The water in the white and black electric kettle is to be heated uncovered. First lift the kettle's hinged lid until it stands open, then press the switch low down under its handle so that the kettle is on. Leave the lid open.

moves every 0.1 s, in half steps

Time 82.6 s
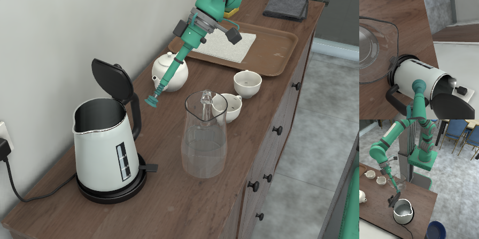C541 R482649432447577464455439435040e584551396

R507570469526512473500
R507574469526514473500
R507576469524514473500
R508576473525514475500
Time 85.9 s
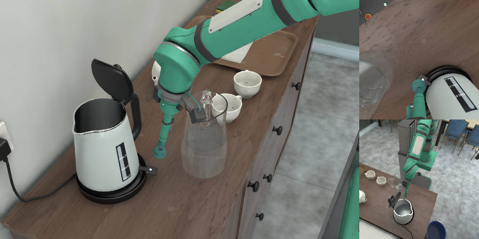C541 R487674420482598512424494435040e578550380

R519392487
R517400487
R515410488
R512432491
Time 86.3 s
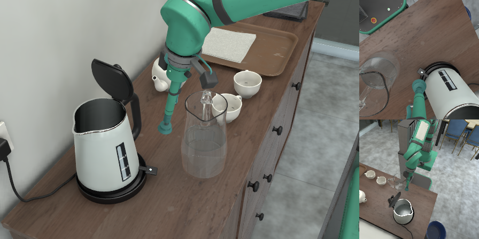C541 R491652418482598512424494435040e589544376

R507454494
R503478497
hold
hold
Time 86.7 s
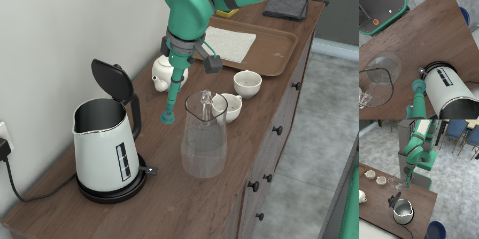C541 R492646417483598511424494435040e591543375

hold
hold
hold
hold
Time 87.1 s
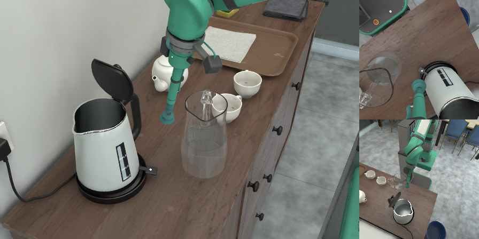C541 R492646417483598511424494435040e591543375

hold
hold
hold
hold
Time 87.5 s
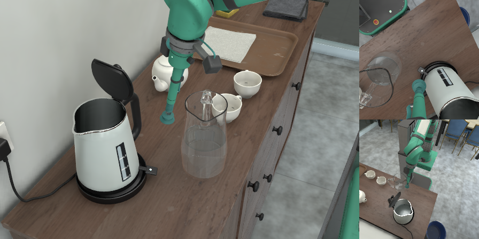C541 R492646417483598511424494435040e591543375

done
